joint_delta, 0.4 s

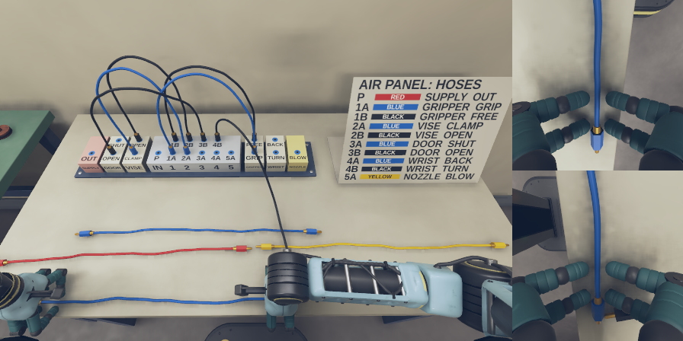R joints 28 31 -86 122 30 -92 87, 221 -48 -8, 0 1 -100, 100 1 0, 16, tips 19 -16 109, 19 16 109, -19 16 108, -19 -16 108. L joints 21 103 -81 116 70 -32 26, 213 466 -8, 0 0 -100, -100 -1 0, 15, tips 19 16 109, 19 -16 108, -19 -16 108, -19 15 108. Torso joints 753. Base. Head 0 54. Camera 124 1 644, 58 0 -81, 0 -100 0

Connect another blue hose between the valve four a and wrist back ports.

R500500500498500502499485t500509500i500492500m500492500r500508500 L500498500498501501499486t500492500i500507500m500508500r500493500 B500500500
